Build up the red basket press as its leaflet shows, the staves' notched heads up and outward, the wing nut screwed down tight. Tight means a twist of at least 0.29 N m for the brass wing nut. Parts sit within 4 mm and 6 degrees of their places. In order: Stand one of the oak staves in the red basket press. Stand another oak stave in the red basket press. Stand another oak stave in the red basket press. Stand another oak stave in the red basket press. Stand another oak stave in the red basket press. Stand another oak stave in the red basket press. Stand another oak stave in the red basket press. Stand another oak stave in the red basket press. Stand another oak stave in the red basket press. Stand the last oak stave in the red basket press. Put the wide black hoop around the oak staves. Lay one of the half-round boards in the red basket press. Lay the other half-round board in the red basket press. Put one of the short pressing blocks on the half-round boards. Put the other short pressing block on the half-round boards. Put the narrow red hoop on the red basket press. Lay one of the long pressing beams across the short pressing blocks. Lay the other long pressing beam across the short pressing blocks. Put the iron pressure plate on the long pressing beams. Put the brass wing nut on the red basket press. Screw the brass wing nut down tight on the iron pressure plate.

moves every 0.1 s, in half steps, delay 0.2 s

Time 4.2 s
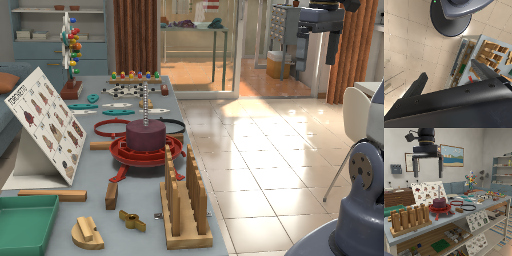C521 R571552492500600500427500431110e592490410

B522443557
B521446555
B519449552
B518452548
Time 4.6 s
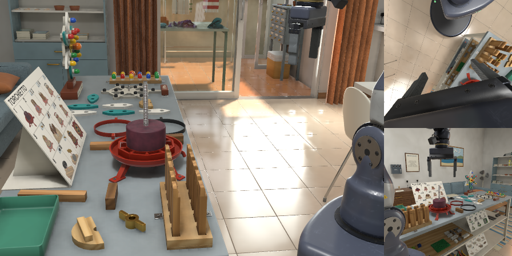C521 R567552510500600500441500419110e602490434

B517454546
B516456545
B515460541
B514462538
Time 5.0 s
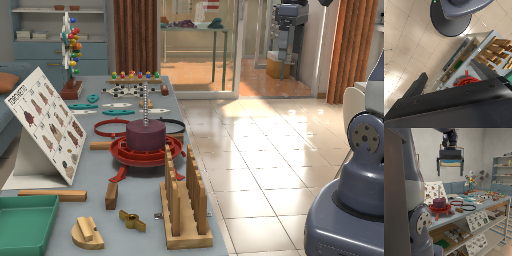C521 R562552525500600500453500412110e608490453

B512466533
B510469530
B509473527
B509476524
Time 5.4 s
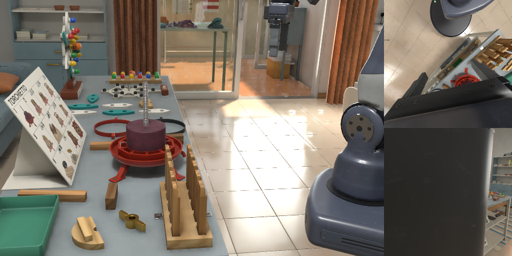C521 R557552535500600500463500407110e610490469

B508480521
B506483517
B504487512
B502491509
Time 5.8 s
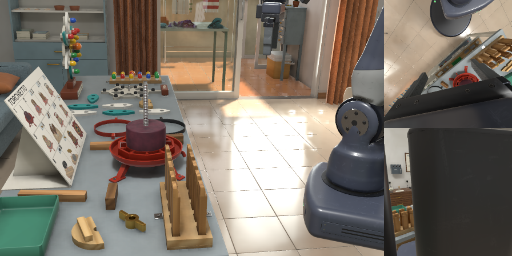C521 R553552540500600500469500405110e611490478

B501495506
hold
hold
hold
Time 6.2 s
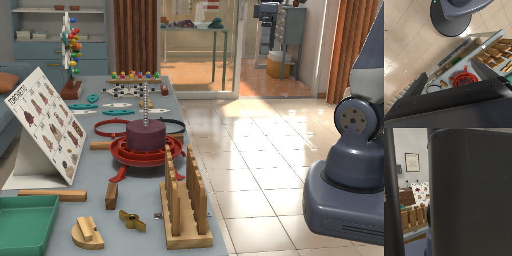C521 R552552542500600500471500404110e611490481

hold
hold
B502496504
B507488513
B514477524
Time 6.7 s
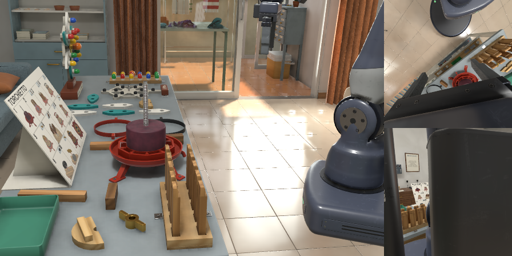C521 R552552542500600500471500404110e611490481

B520467534
B526459544
B530453550
B533448555
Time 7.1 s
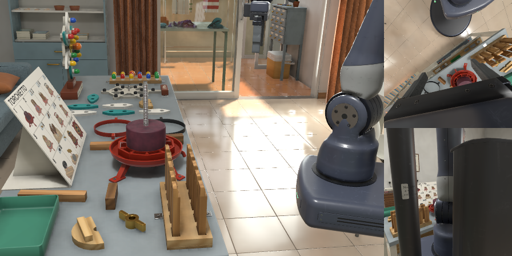C521 R542552550500600500481500402110e607490496

B535446557
B534447557
B532451553
B528456548
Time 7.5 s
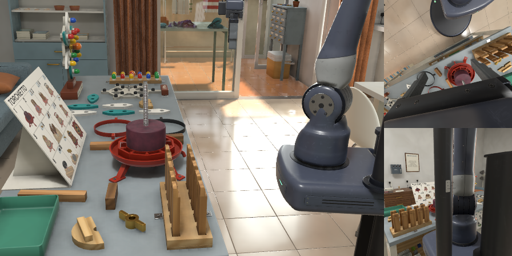C521 R523552563500600500498500400110e596490520

B523463540
B518472530
B512481520
B505492509
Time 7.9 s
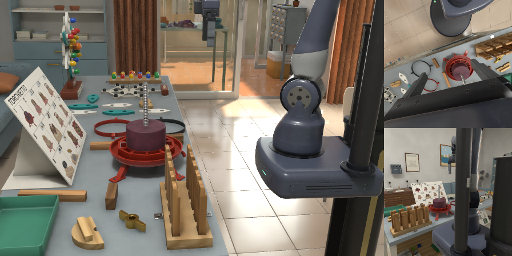C521 R508552569500600500510500401110e586490536

hold
hold
hold
hold
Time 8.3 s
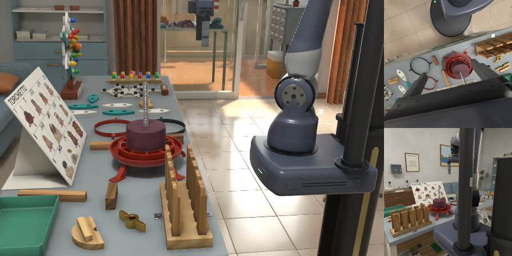C521 R506552569500600500512500401110e585490538

hold
hold
R494514482500506500460
R487530462500514500460
R481546444500526500460
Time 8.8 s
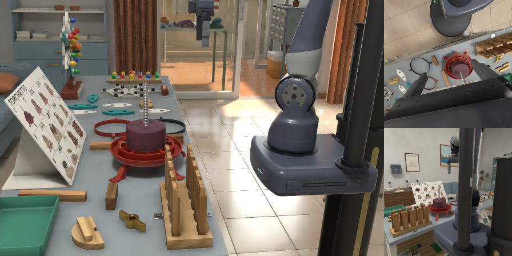C521 R506553568500600500510500400107e585490538

R476558430500538500460
R470568418500552500460
R467572410499564502466
R466576404499574502500
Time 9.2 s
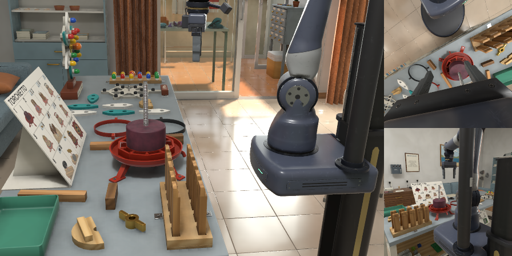C521 R501565553501600501482501402071e582489540

R466576407499578502500
R468574408499580502500
R468576406499582502500
R466578407499576502500
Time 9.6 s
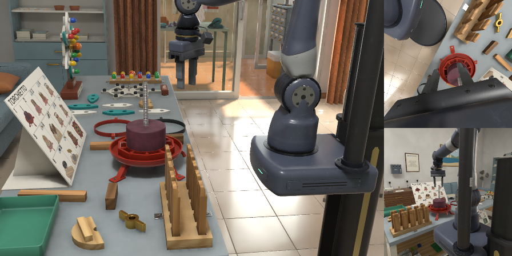C521 R493582532501600501431501428046e570489540

R468582411496570502500
R470584418496560502500
R475586432499548502500
R484586456499530502500
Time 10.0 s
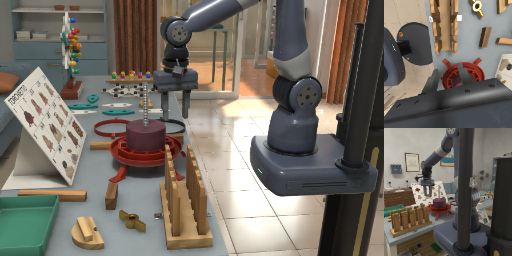C521 R486600513501600500404501473046e552492533

R492584478499516502500
R498568496
R500548500
R500524503
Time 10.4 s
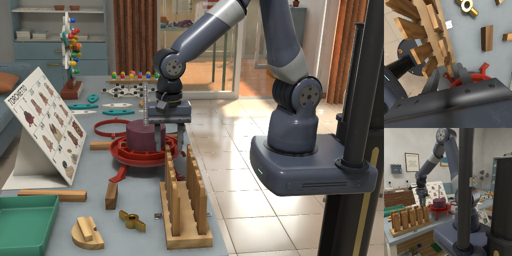C521 R484618507500600500401501487046e539498527

hold
hold
hold
hold
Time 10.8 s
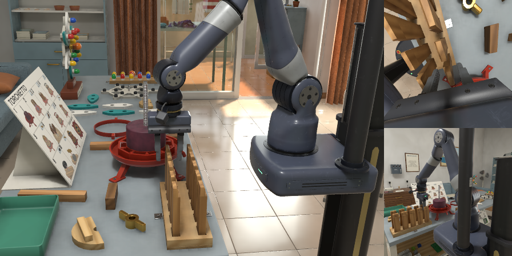C521 R484621507500600500401500487046e537499526

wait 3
R502498501500500500460
R502498501500500500460
R502498501500500500460
hold
hold
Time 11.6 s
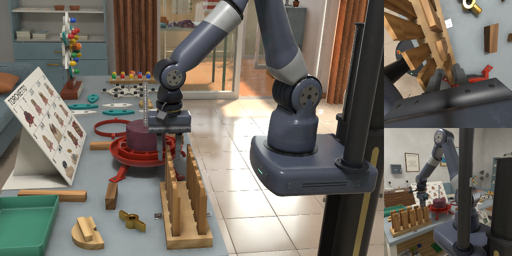C521 R484621507500600500401500487026e537499526

hold
R500488503
R500466503
R502438501500496500500
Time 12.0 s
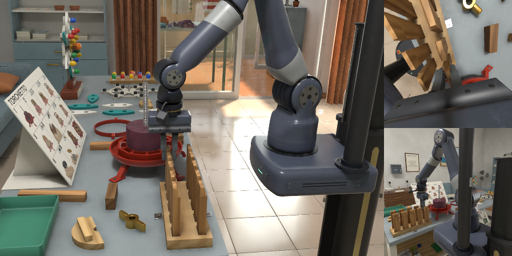C521 R484621507500600500401500487015e538499527

R502414501500486500500
R502400501500476500500
R502390501500468500500
R498390506498462499500
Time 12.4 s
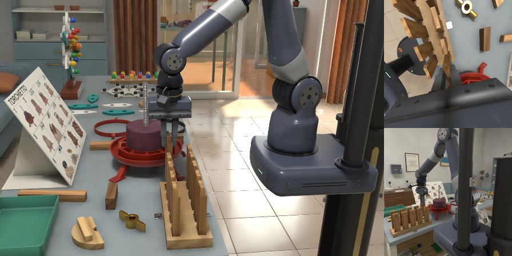C521 R484606507500600500402500480015e549494531

R491394511498460499500
R477416525501458498500
R455446544503456500500
R437474560500452500500
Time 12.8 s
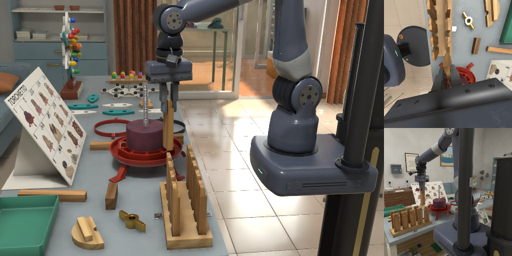C521 R483582508500600499412500452015e557491535

R422490573500446500500
R416498581500440500500
R416500581502438501500
R421500588502438501500
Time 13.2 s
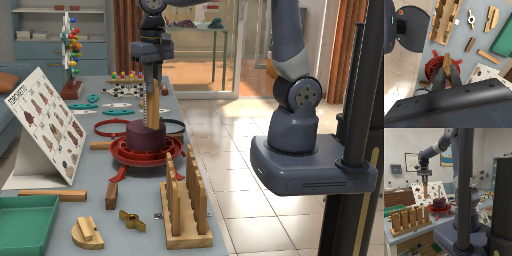C521 R468577522501600500437500422015e546494536

R434500593502438501500
R457500603502438501500
R493500609502442501500
R516502612502444501500
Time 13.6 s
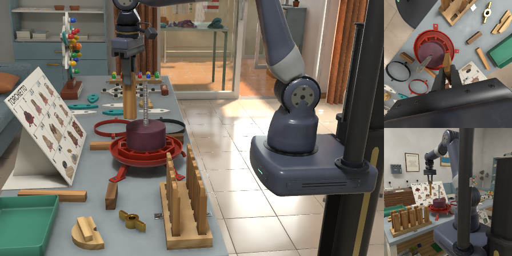C521 R452577542501600500480500402015e534499542

R527506605502452501500
R524526585500458500500
R518554558500464500500
R510574533503472500500
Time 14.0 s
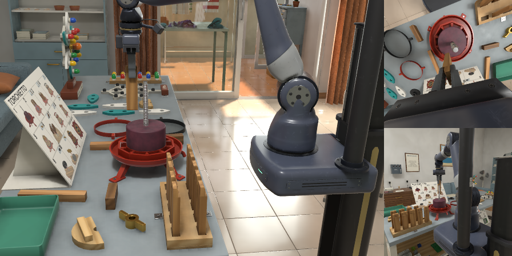C521 R455579566500600500519500402015e536499550

R504584514503476500500
R502572501500482500500
R503552500499490502500
R502532501
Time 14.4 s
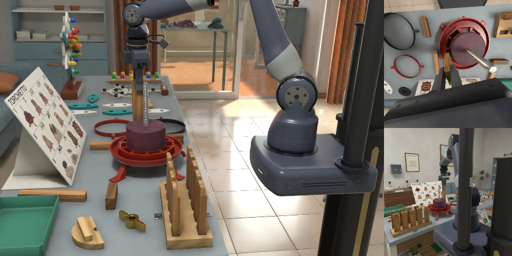C521 R457595572500600501539501408015e531501552

R502514501
hold
hold
R501496498
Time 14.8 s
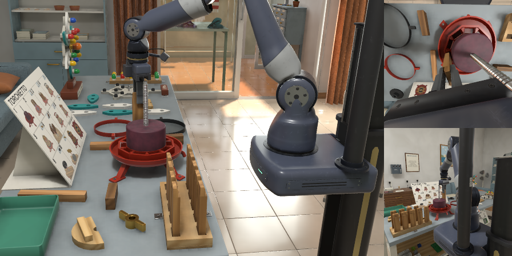C521 R457601572500600500542500409015e530502553

hold
hold
R501498498
hold
R501498498
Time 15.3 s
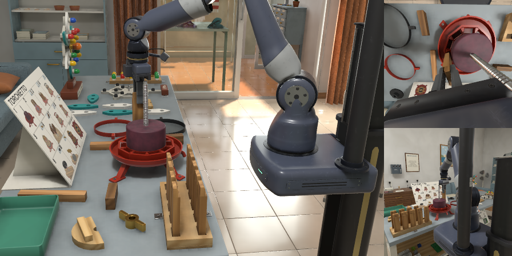C521 R457601572499600500542500409015e530502553

hold
hold
R502504497500498500500
R504510495
R504516495
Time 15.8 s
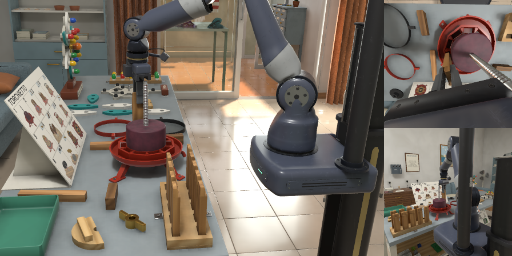C521 R457602571499600500542500409015e530502552

R501520498
R502520501
R502520501
R503518500
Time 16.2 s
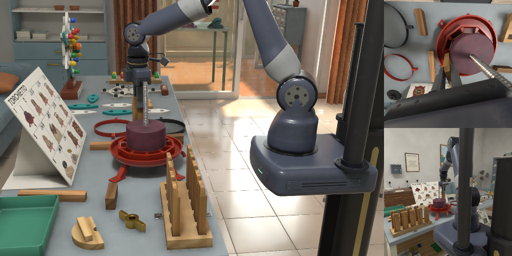C521 R457606571500600500543500410015e528503553

R501516498
R500508500
hold
hold
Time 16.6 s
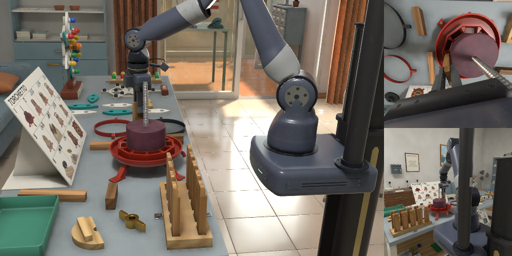C521 R457609571500600500543500410015e527504553

hold
hold
R502500501
hold
hold
R502500501500500500521
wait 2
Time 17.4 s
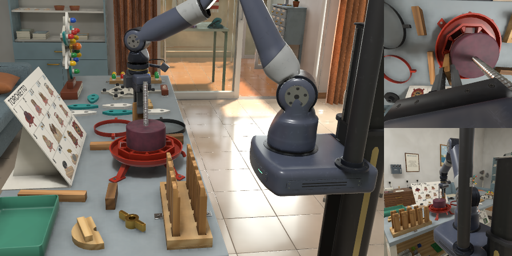C521 R457609571500600500543500410018e527504553

hold
R503494500
R503476500
R503454500500498500500
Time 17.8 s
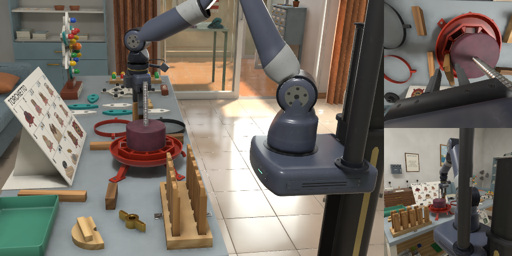C521 R457609571500600500543500410036e527504553

R506438499500496500500
R515436497500494500500
R540448488500486500500
R566470478500478500500
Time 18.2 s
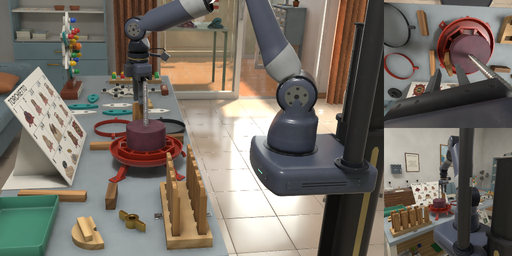C521 R459597571499600500545500411036e533501552

R586490469500468500500
R599504458500458500500
R597514442500448500500
R584516423500442497500
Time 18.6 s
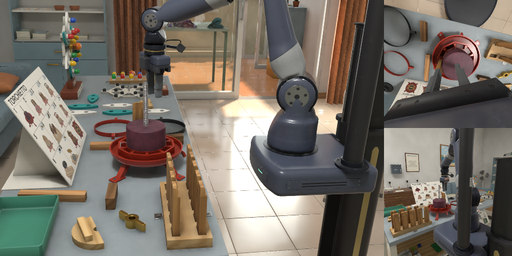C521 R476594564499600500565501424036e549493547

R566518407500440497500
R552518396498438499500
R538518390498440499500
R530518388500444500500
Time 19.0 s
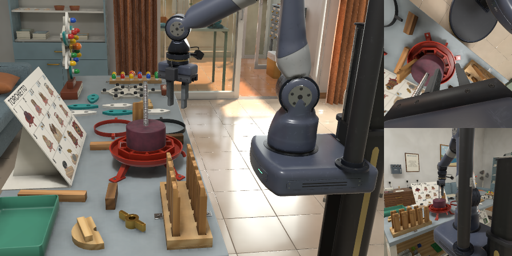C521 R491598544500600500592500461036e561490541

R525522387498446499500
R523528393498454499500
R518536410498466499500
R513544429497476500500
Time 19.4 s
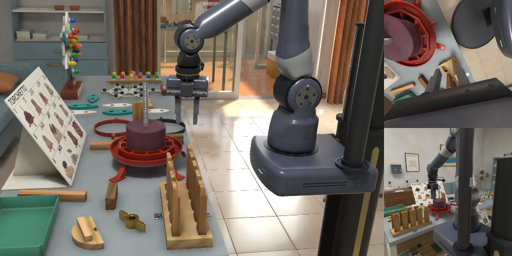C521 R497603519500600501600500500036e560490537

R507558459497486500500
R501564486498494499500
R500558497
R498542499499500502500
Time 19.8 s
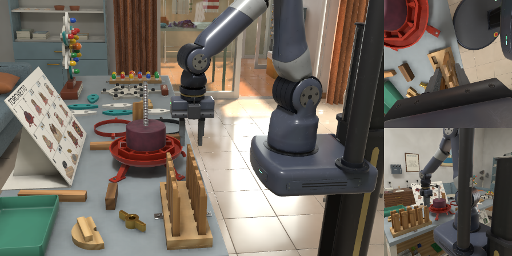C521 R499615509500600500599500513036e551493531

R500522500
hold
hold
hold
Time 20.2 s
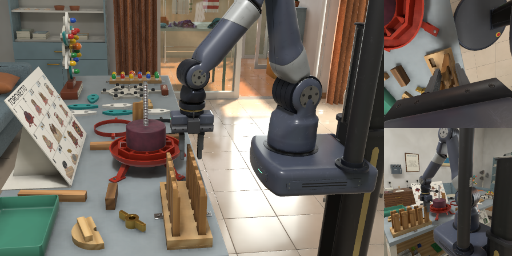C521 R499621509500600500599500513036e547495529

R499500502
hold
R500498500
hold
R501498498
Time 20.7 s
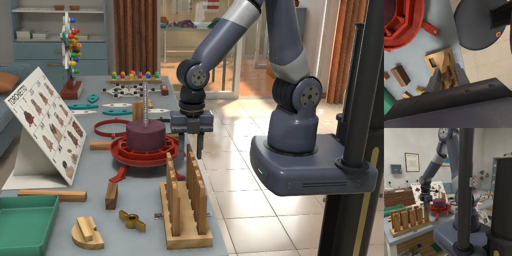C521 R499621509500600500599500513036e547495529

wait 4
R500500503
hold
R500500503
hold
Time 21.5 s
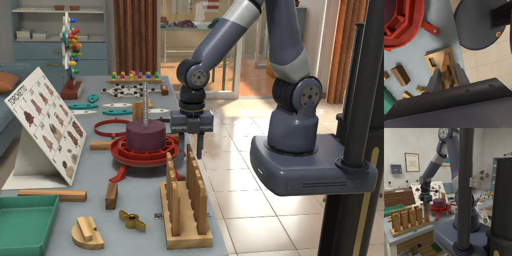C521 R499621509500600500599500513036e547495529

hold
R502498501500500500464
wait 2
R499500502
hold
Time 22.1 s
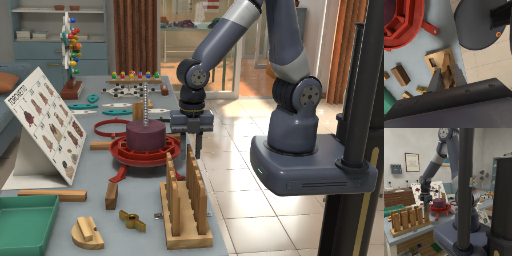C521 R499621509500600500599500513020e547495529

hold
R502496501
R502476501
R500450503500502500500
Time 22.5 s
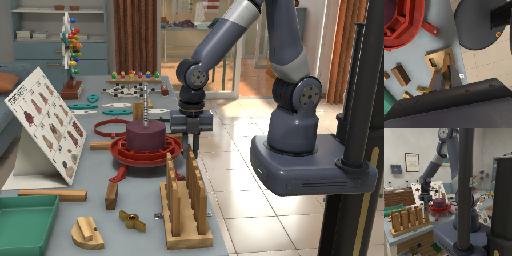C521 R499621509500600500599500513015e547495529

R493426509500514500500
R484408520500528500500
R474400530500542500500
R465392538500554500500
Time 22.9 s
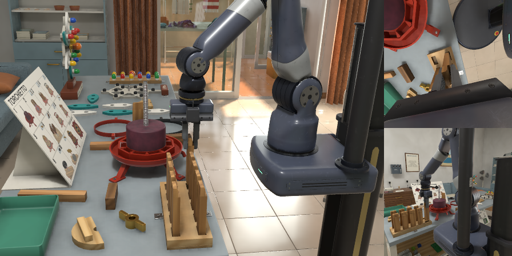C521 R497608510500600500600500506015e557491534

R461392543501564498500
R458396546501572498500
R458400546500578500500
R460402545500580500500
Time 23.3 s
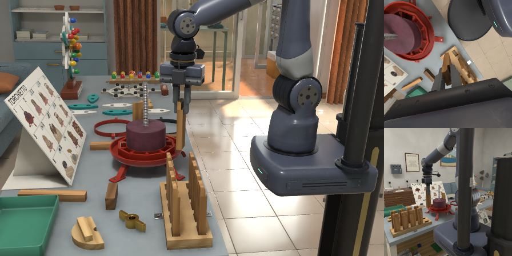C521 R490585519500600500593500463015e564490538

R461406543500582500500
R461410543500582500500
R461418543501580498500
R459424542501578498500
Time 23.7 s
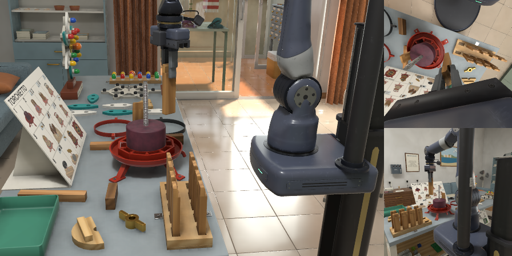C521 R481564528500600500554500416015e563490540

R454428548500580500500
R451436553500580500500
R445448556500580500500
R442462561502582501500
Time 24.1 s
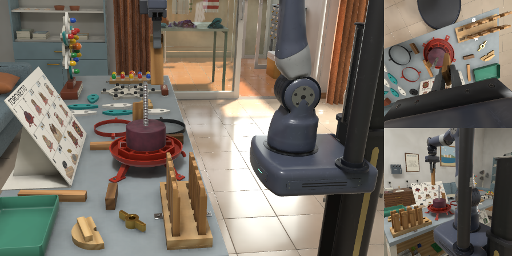C521 R471547538501600499496499400015e554492541

R437482567502582501500
R435506569500580500500
R440536563500580500500
R451564553502580501500
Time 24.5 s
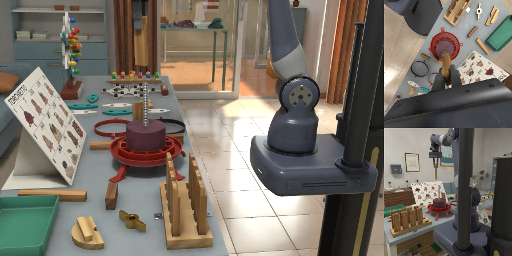C521 R458540552500600500439500421015e539497545

R466586537502580501500
R480600522500578503500
R491612511500576503500
R498620503502576501500
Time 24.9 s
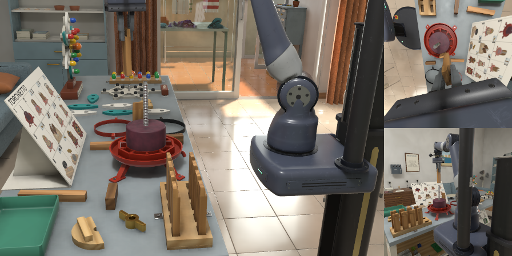C521 R448556563501600499404500471015e532501548

R500622500500570500500
R503618500499560502500
R503602500500546503500
R503588500502536501500
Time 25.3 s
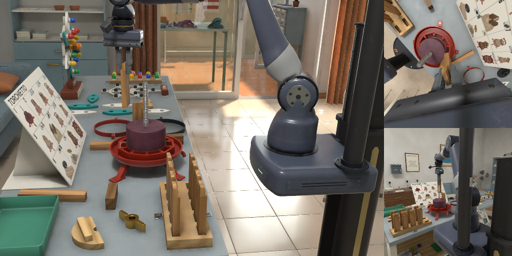C521 R448583564500600500403500525015e528503549

R500568500500522500500
R502546501500510500500
R503522500
R503504500
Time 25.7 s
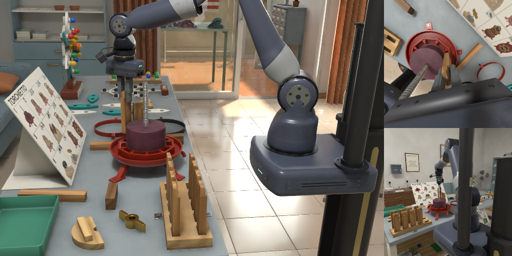C521 R448601564500600500412500547015e524506550

hold
hold
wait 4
R503498500
hold
